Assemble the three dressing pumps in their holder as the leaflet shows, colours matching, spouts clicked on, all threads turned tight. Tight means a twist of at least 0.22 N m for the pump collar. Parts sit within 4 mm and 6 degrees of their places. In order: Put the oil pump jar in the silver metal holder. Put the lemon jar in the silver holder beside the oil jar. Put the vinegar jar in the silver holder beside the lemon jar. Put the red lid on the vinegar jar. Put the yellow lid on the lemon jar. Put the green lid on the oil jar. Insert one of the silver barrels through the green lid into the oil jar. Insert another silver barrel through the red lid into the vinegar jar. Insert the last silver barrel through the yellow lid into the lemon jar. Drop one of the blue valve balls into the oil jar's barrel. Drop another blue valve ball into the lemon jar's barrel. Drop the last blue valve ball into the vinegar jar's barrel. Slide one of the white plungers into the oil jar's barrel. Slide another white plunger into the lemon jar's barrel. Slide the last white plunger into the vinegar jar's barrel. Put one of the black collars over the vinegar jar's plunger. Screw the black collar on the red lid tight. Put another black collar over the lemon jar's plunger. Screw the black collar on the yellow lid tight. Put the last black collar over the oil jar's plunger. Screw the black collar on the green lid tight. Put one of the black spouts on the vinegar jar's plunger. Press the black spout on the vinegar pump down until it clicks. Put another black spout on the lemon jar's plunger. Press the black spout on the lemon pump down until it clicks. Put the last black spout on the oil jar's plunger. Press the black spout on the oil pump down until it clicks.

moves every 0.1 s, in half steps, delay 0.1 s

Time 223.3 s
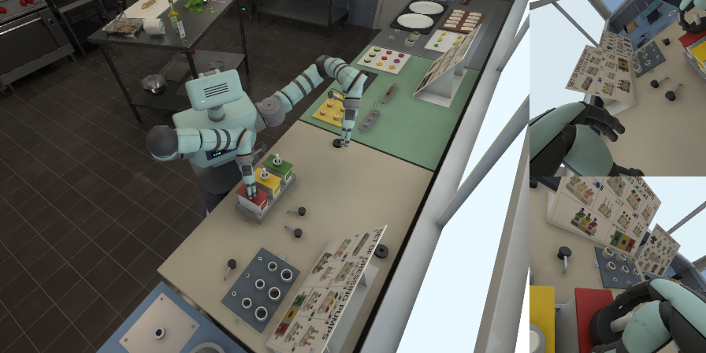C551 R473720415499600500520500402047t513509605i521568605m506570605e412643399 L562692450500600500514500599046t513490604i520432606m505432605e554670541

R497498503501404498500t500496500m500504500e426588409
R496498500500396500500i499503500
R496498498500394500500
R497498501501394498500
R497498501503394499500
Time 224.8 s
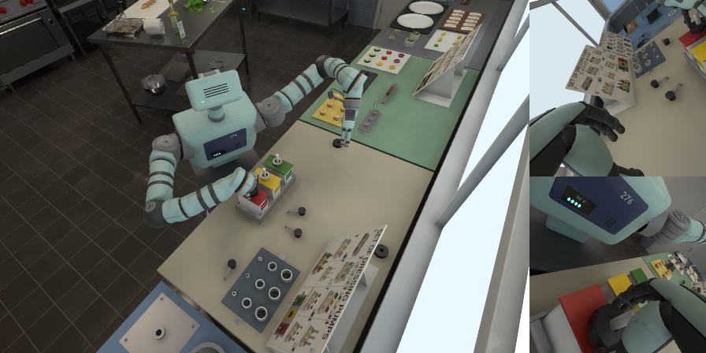C551 R473720415501600500520500598056t513505605i520574606m506574605e403692376 L562692450500600500514500599046t513490604i520432606m505432605e553670541

R497498501
hold
Rt500502500i500499500m500497500
R495496502t500504500i500496500m500495500
Rm500495500
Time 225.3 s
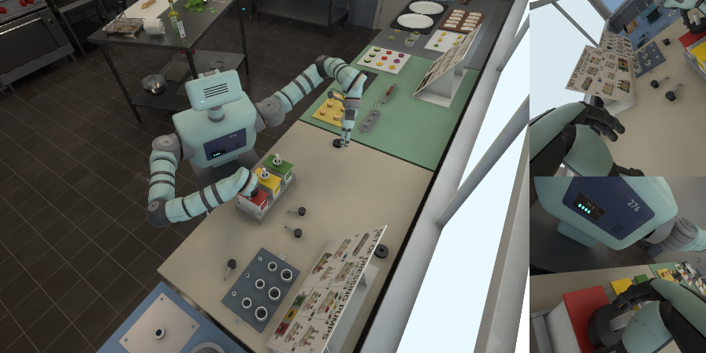C551 R473720415500600500518500598053t513506605i520572606m506571605e403692376 L562692450500600500514500599046t513490604i520432606m505432605e553670541

R496496500500502500500t500503500i500496500m500495500
Rt500503500i500496500m500495500
R496498500500502500500t500503500i500496500m500495500
R496498500500504500500t500499500i500495500m500500499
R496498500500506500500i500495500
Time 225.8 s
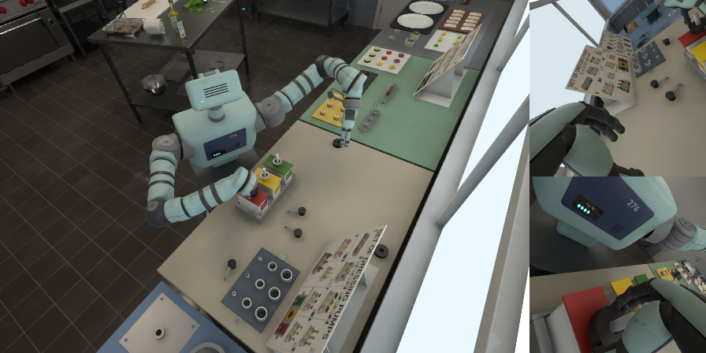C551 R473720415500600500521500598046t513509605i520567606m506567606e402692376 L562692450500600500514500599046t513490604i520432606m505432605e553670541

R496498500500508500500t500506499i500497499m500496499
R497498501500514500500t501524496i499491498m500488498
R497498501500522500500t503537490i498484496m499482495
R497498501498540499500t504539487i498481495m499480493
R497498501498558499500t505540486i498479495m499478493
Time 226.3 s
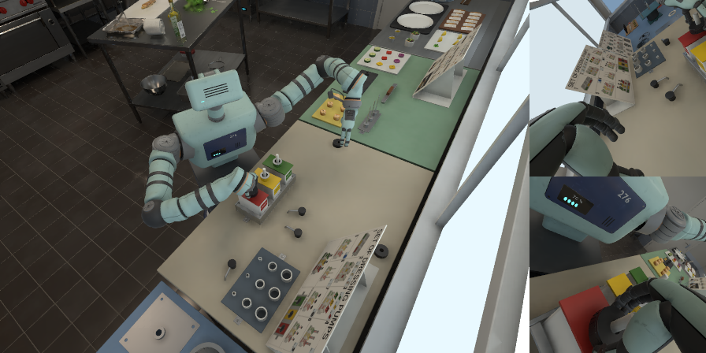C551 R473720415500600500535500594041t512511604i520565605m505566605e399692375 L562692450500600500514500599046t513490604i520432606m505432605e553670541

R497498501500580500500
R497498501500598500500
R497498501501604498500
R497498503501604498500e469444511
R497498503500598500500
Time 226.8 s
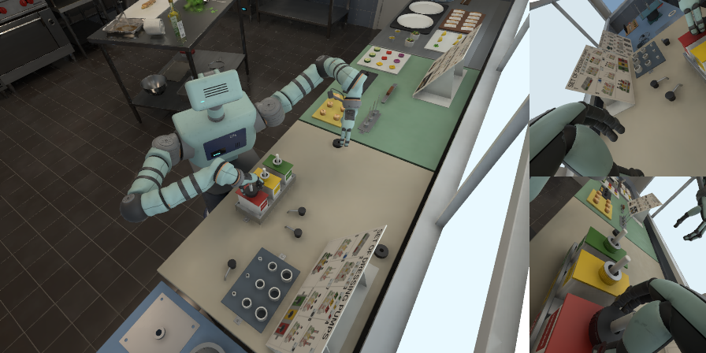C551 R473720415499600500597501525041t513512605i520564605m505565605e385680377 L562692450500600500514500599046t513490604i520432606m505432605e553670541

R497498501498588499500
R497498501499568497500
R497498501501546498500
R497498501500524500500
hold
